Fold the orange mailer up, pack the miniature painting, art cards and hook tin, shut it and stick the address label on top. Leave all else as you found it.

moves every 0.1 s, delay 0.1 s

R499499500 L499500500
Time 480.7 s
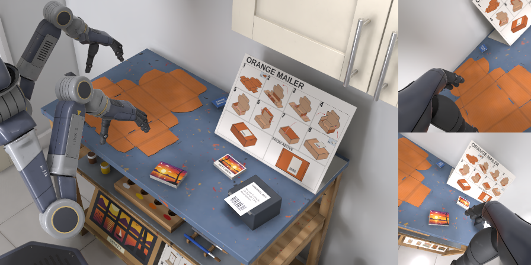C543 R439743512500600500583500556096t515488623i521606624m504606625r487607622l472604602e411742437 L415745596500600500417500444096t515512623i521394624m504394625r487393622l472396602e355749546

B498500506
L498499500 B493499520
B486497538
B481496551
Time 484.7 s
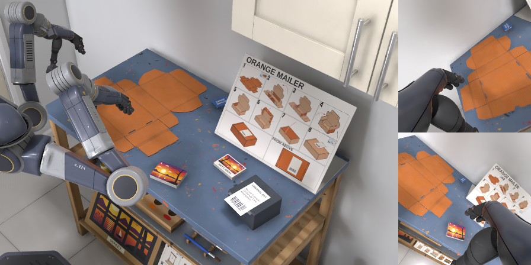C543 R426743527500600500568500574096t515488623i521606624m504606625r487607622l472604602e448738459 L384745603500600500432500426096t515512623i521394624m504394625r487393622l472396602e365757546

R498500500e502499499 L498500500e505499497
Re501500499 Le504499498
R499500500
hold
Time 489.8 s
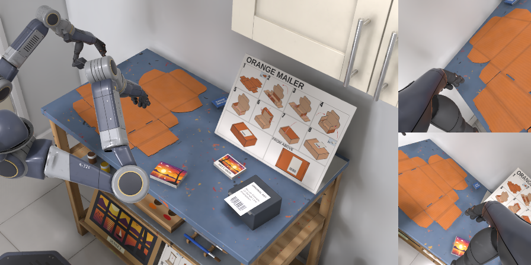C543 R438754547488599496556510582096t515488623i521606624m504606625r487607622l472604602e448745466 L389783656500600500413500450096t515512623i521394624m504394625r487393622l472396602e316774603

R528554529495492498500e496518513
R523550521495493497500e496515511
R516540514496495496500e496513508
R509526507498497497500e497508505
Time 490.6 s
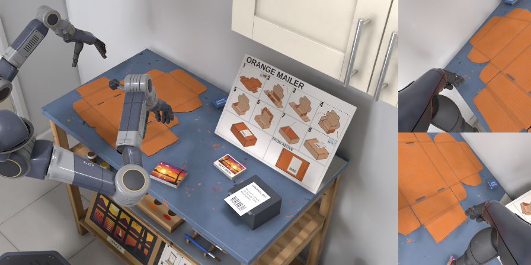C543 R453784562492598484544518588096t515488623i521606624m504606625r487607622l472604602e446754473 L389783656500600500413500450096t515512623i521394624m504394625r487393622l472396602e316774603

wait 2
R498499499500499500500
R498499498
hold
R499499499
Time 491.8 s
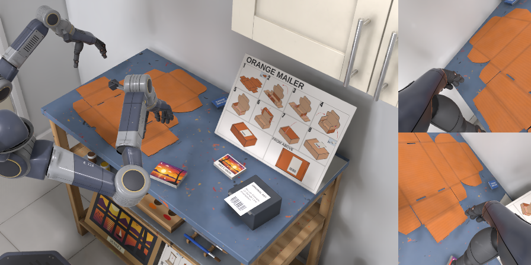C543 R453783562492598484543518589096t515488623i521606624m504606625r487607622l472604602e446755473 L389783656500600500413500450096t531503625i522391622m504390625r487392621l472396602e316774603

Lt525411455i504473480m500466484r496472483l491486489
Lt489428459m500478486l490484486
Lm500490491r498488490l493489489
Lt489487492i501500499m501496495r499494494
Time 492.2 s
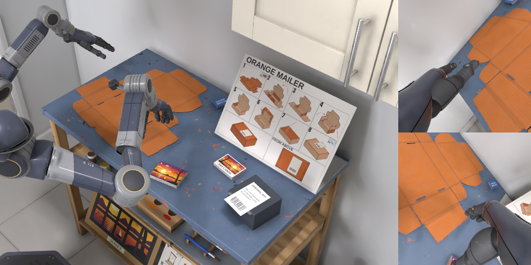C543 R453783562492598484543518589096t515488623i521606624m504606625r487607622l472604602e446755473 L389783656500600500413500450035t569406579i526360601m504352609r484363605l462382591e316774603

Lt494500503i501505505m500515511r499501501l499500499
Lt493509511i502513511m501569519r502537519l501515510
Lt485515516i502523517m501604487r505588507l509556512
Lt477519514i502519513m501586449r507597463l516579482
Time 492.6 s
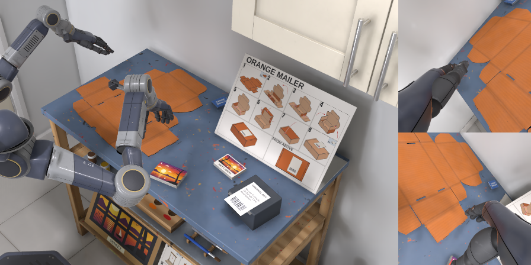C543 R453783562492598484543518589096t515488623i521606624m504606625r487607622l472604602e446755473 L389783656500600500413500450007t556404584i528368609m505396627r484381616l462390598e316774603

Lt480513507m501540441r506563441l514561456
Lt487507502i500509504r502518455l510525454
Lt496503500i500507503l503501476
Lt499502502m500500496r500499494
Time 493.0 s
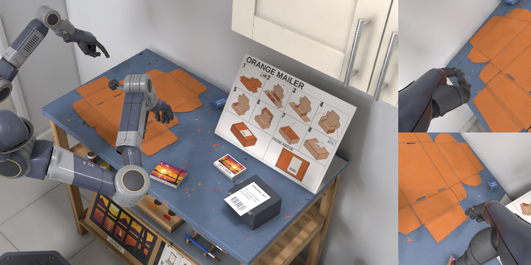C543 R453783562492598484543518589096t515488623i521606624m504606625r487607622l472604602e446755473 L389783656500600500413500450000t533420594i529387620m506460566r490464564l478464559e316774603

Rt502501501i500501499 Lm500500498r500499495l500499497
Rt527518502i501506497m500506499r500502499 Lt500501500
Rt554548492i503523488m500520496r499511496l498503498 Lt500501499
Rt557576473i504530481m500534487r497525488l495507495
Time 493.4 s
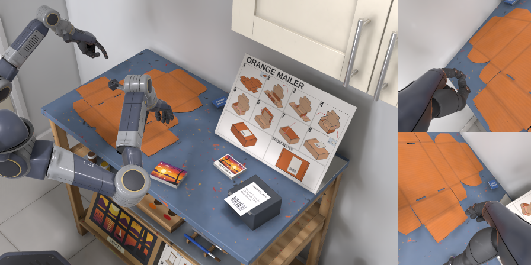C543 R453784562492598484543518589096t531497625i522609622m504610625r487608621l472604602e446755473 L389783656500600500413500450000t533421595i529390622m506460564r490463559l478462554e316774603

Rt525589455i504527480m500533484r496528483l491514489
Rt490571459m501522486l490516486
Rt478541476m501511491r498510492l493511489
Rt483517490m500508492r499507494
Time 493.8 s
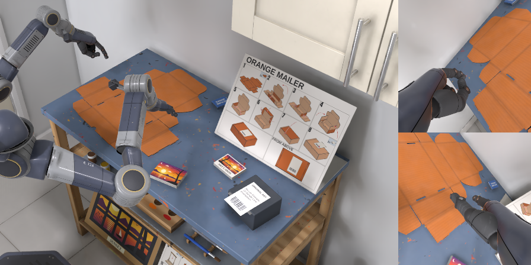C543 R453783562492598484543518589035t569593580i526640601m504647608r484637605l462618591e446755473 L389783656500600500413500450000t533422594i529390622m506460564r490463559l478462554e316774603

Rt492506497i501501498r499506495l499501499
R500503500t495502499r499505495l499503496 L500503500
R502513502i501503496 L502513501
R504522503t499501500r500501499 L504522503
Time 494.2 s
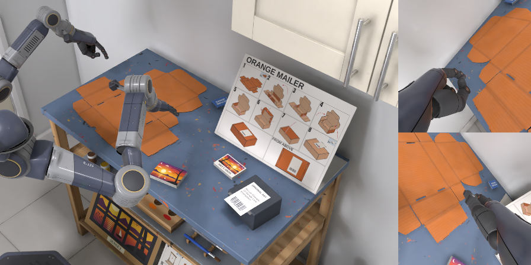C543 R453785562492598484543518589029t556604575i527641599m504654602r482645598l461620589e446755473 L389784657500600500413500450000t533422594i529390622m506460564r490463559l478462554e316774603

R505525504l499503496 L505526504
R504526504500500499500 L505527504
R504527504e496509501 L505527503
R504526504r500500499 L504526503
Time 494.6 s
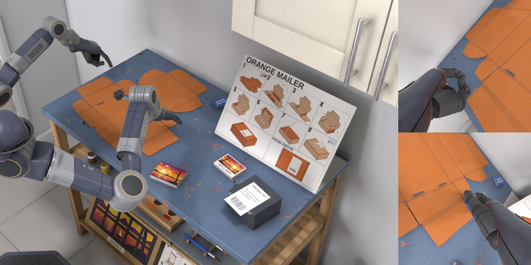C543 R455796564492598484543518589030t556604575i527644597m504654602r482645598l460620589e444760473 L391796659500600500413500450000t533422594i529390622m506460564r490463559l478462554e316777600

R504523503 L504523503
R503518503r500500499 L503518502
R501509501
Rr500500501 L499501500
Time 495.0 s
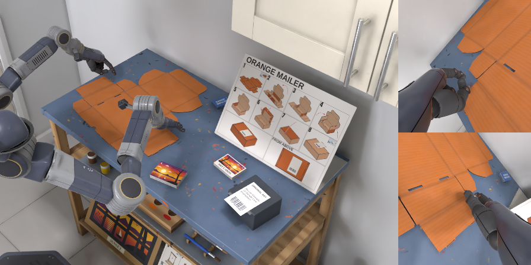C543 R457806566492598484543518589030t555604575i527644597m504654602r482645597l460620588e442764474 L393806660500600500413500450000t533422594i529390622m506460564r490463559l478462554e317779598

hold
hold
R499506500 L498506499
R498512500r500500499 L498513499
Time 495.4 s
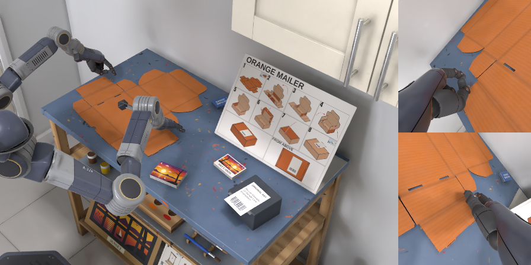C543 R457806566493598484543517589030t555604575i527644597m504654602r482645598l460620588e442764473 L393806660500600500413500450000t533422594i529390622m506460564r490463559l478462554e317779598

R497514499r500501499 L498514499
R498511498r500500499 L498511499
R499506499 L499506499
R498502499 L498501498
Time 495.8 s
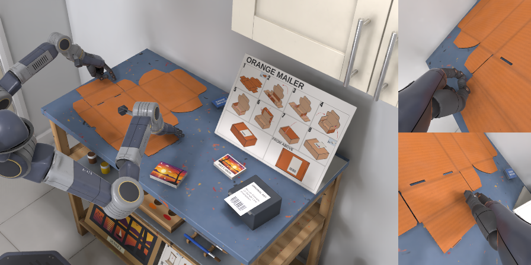C543 R457812566493598484543518589030t555604575i527644597m504654602r482645597l460620588e440767473 L393812660500600500413500450000t533422594i529390622m506460564r490463559l478462554e316781596

R494499495 L491499492
R489499490e498502491 L483499486
R486499487e497503489 L480499483
R485499487e496504489 L479499482
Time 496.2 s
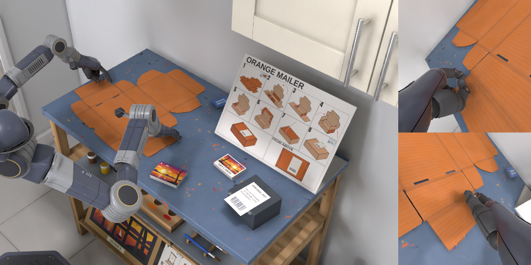C543 R454812564493598484543517589030t555604575i527644597m504654601r482645597l460620588e439768471 L389812657500600500413500450000t533422594i529390621m506460564r490463559l478462554e313784594

R485500488e496505490 L479500482
R485500488m501499501e495506490 L479501483
R485499488e495505490 L480500483
R485500487m501498502e495504490 L480500482
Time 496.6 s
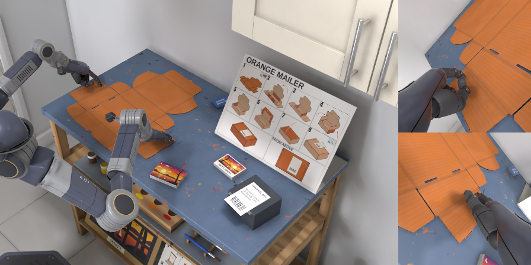C543 R448812558493599485543517589030t555604575i527644597m504654601r482645597l460620588e437770465 L380812649500600501413501450000t533422594i529389621m506460564r490463559l478462554e307791586

R485500487e495505490 L479500482
R485500487e494505490 L479500482
R485500488e494504490 L479500483
R486500488l500502497e494504491 L479500483i499502500
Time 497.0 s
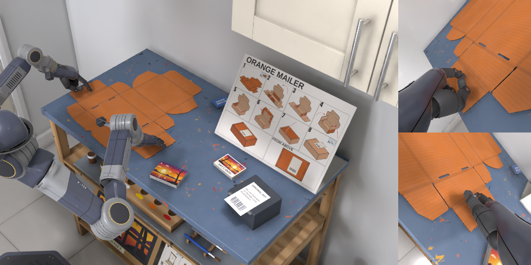C543 R441812552493599485543517589030t555604575i527644597m505654601r482645597l460621588e434773460 L370812641500600501413501450000t533422594i529389621m506460564r490463559l478462554e302795578

R485500487e494504491 L480500483
R485500487e494504490 L480500483i500503500
R485500488e494504491 L479500482i500502501
R485500488m500498502e494504491 L479500482i500503501
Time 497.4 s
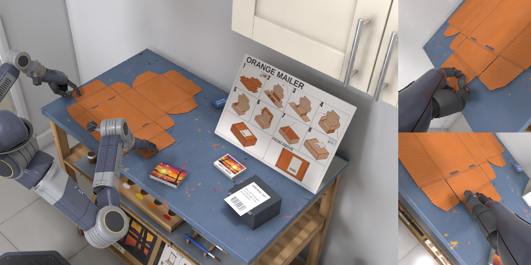C543 R435812547493599485543517589030t555604575i527644597m505654601r482645597l461620588e431775455 L361812633500600501413501450000t533422594i528390621m506460564r490463559l478462554e299799570

R487500488 L480500484i500502501
R489500490 L483500486
R493500494m500498503 L490500491i500499500
R497500498 Li500498500
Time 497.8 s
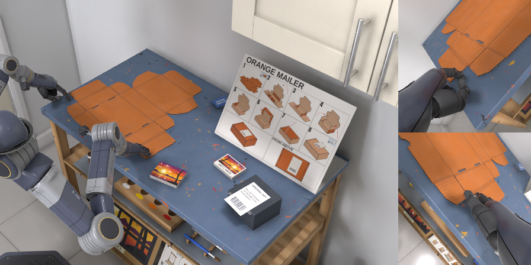C543 R429812543493599485543517589029t555604575i527644597m504653602r482645597l461620589e428776451 L353812627500600500413500450000t533422594i528392622m506460564r490463559l478462554e297801560

hold
Rm500498502
hold
hold
R502490502 L505488504
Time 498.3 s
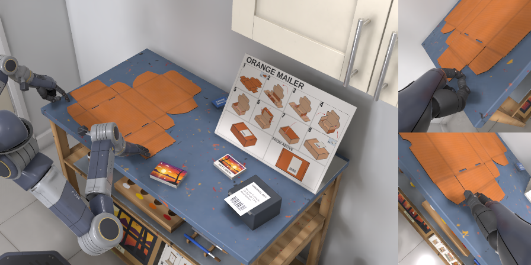C543 R429812543493599485543517589029t555604575i527644597m504653602r482645597l461620589e428777451 L353812627500600500413500450000t533422594i529390622m506460564r490463559l478462554e297801560

R507481506 L512479510
R517485514m500501500 L524484520500499500500
R527493522500499500500m500501499 L534495529
R533498526m500501499e517486522 L539499532500499500500
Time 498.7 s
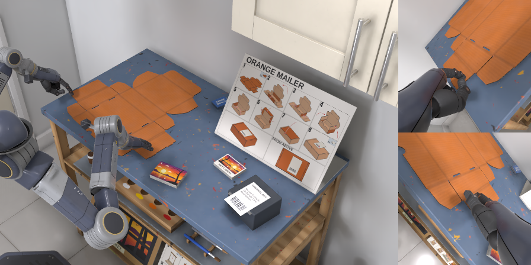C543 R433807546493598484543517589029t555604575i527644597m504652603r482645597l461620589e432774455 L359806631500600500414500450000t533422594i529390622m506460564r490463559l478462554e299799570

R534500527500499500500e516485522 L540500533500498499500
R533499526501498500500e513488523 L540500533
R530500524e510490522 L539500531501499499500
R522506517501499499500 L531504526501498499500
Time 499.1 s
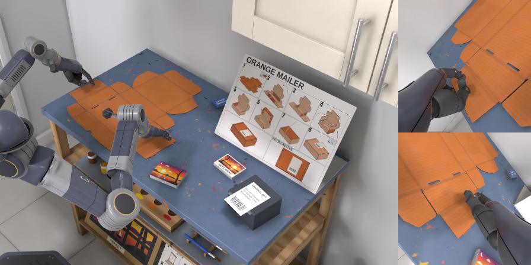C543 R448806558492598484541518590029t555604575i527644597m504653602r482645597l461620589e439768466 L377806646499600499415499448000t533422594i529390622m506460564r490463559l478462554e306791586

R512512509 L522510519
R504514503 L511514509
R500512500 L503513502
R499506499 L499509499
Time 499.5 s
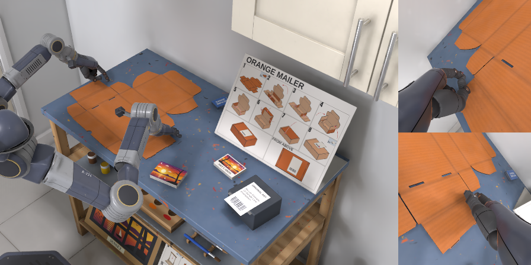C543 R455811563493598484540517590029t555604575i527644597m504653602r482645597l461620589e440767470 L387810655500600499415499447000t533422594i529390622m506460564r490463559l478462554e312785592

R499502499
Rm500500499
hold
hold
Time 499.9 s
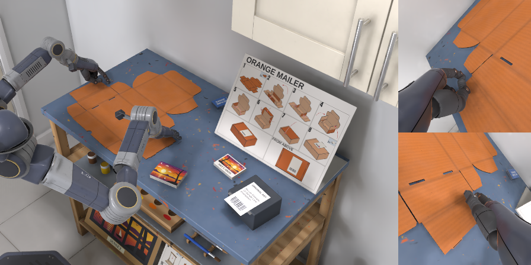C543 R455813563494599485540517590030t555604575i527644597m504654601r482645597l461620589e439769470 L387812655500600500415500447000t533422594i528390622m506460564r490463559l478462554e312786591

Rm500499501
R497499497m500500501 L495500496i501500500
R491499492 L487500489
R487499488m501499502 L482500484i500501500
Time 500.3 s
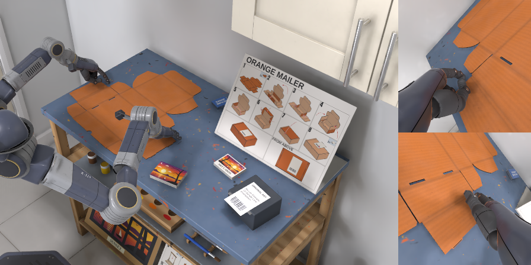C543 R455813563493599485540517590030t555604575i527644597m504654601r482645597l461620588e439769470 L387812654501600500415500447000t533422594i529389621m506460564r490463559l478462554e312787591

R486499486 L481500482i500501500
R485500487m501499501 L480500482i500502500
R485500487m500500499e496502490 L481500482i500502500e487509487
R486500487 L481500483
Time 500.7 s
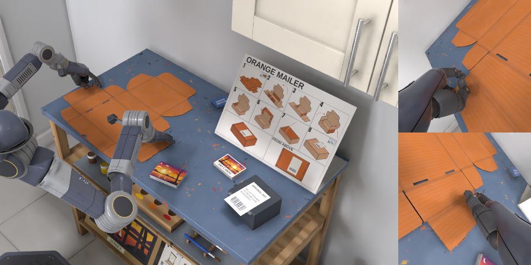C543 R449813557494599485540516590030t555604575i527644597m505654601r482645597l461620588e436772464 L379812647501600500415501447000t533422594i529389621m506460564r490463559l478462554e306792583

R486500487m500498502 L481500483i500503501
R485500487 L480500482i500501501
R485499487 L480500482
R485499487 L481500483i499503501
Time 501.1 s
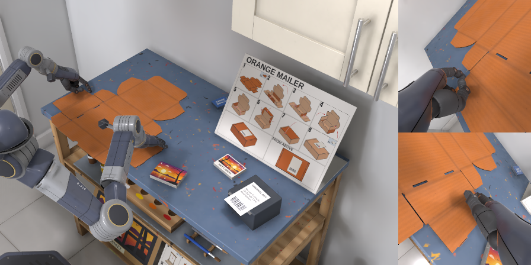C543 R443813552494599485540516590030t555604575i527644597m504654601r482645597l461620588e433774459 L370812639501600500416501446000t533422594i529390621m506460564r490463559l478462554e301797576

R486500487 L481500483i499503501
R486500487 L481500483
R486500487e495501490 L481500482i500502501
R486500487 L481500483
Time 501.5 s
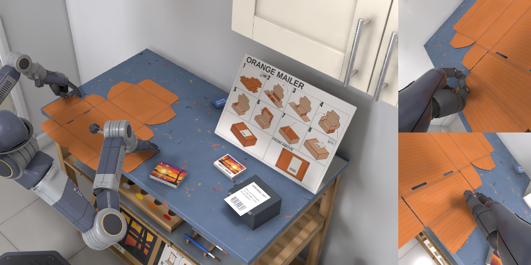C543 R436813546494599485540516590030t555604575i527644597m504653602r482645597l461620588e429776454 L362812632501600500416501446000t533422594i528390621m506460564r490463559l478462554e299800567

R487500488 L482500484
R490500491 L487500488
R495500496 L493501494i500501501
hold
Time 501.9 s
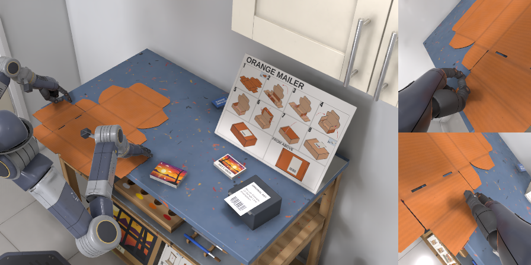C543 R431813541494599485540516590030t555604575i527644597m504653602r482645597l461620588e426777449 L355812625501600500416501446000t533422594i529391622m506460564r490463559l478462554e297802558

Rm500499502
L500500500
Li500501500
R499498500m501500500 L500499501
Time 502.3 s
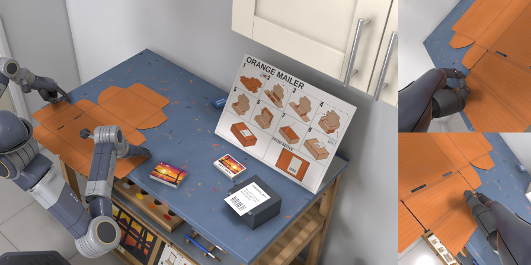C543 R431813541494599485540517590030t555604575i527644597m504654602r482645597l461621588e426777449 L354812625501600500416501447000t533422594i529390622m506460564r490463559l478462554e297802558

R499491501m500500501 L503488504498499500500
R498483502 L506478507495498499500
R487482503499498500500m500500499 L509480509489497497500
R474486505500497500500m500502497 L510488510485495495500i500499500
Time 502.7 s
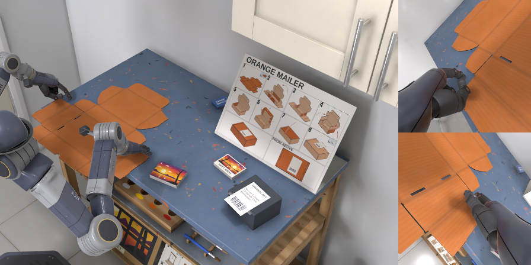C543 R431809542493599485540517590029t555604575i527644597m505653603r482645597l461621588e428776451 L356807627501600496416499445000t533422594i529391622m506460564r490463559l478462554e298800564

R466492506500497500500m500502498 L510494510483493494500
R462498506500496500500e503503516 L509497509483493495500
R461500506500495500500e503503518 L509498508483494495500
R460500506500495500500m500502497e502505521 L510498508483494494500
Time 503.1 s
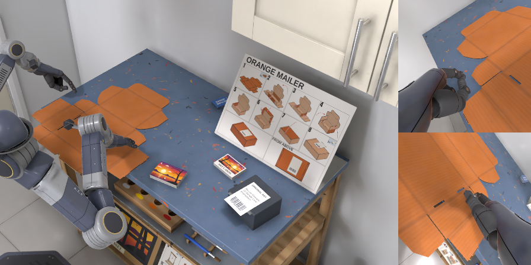C543 R417805545494599484535517592030t555604575i527644597m504654602r482645597l461621588e430777457 L361804630510596472421490439000t533422594i529390622m506460564r490463559l478462554e300796576

R460500506500496500500m500501498 L510498509484493494500
R460500506500496500500m500500499 L509499508484493495500
R461499506500496500500m500499501 L509499508484494495500
R461500506500496500500 L509499508483494494500
